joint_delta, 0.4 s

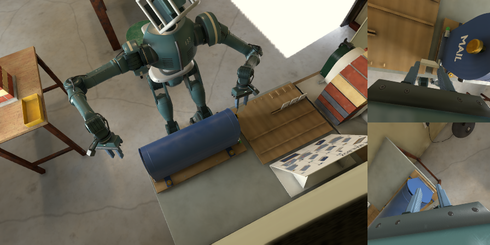R joints 121 78 -109 93 -87 86 48, 472 -473 1067, 29 0 -96, -53 -83 -16, 36. L joints 34 47 -30 123 58 -102 49, 424 227 924, 26 -12 -96, 0 -99 12, 44. Torso joints 391. Base. Camera 969 -269 2023, -47 13 -87, 41 91 -9

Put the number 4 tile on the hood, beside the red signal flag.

R500501500501500500500500 L536521466553545500571495
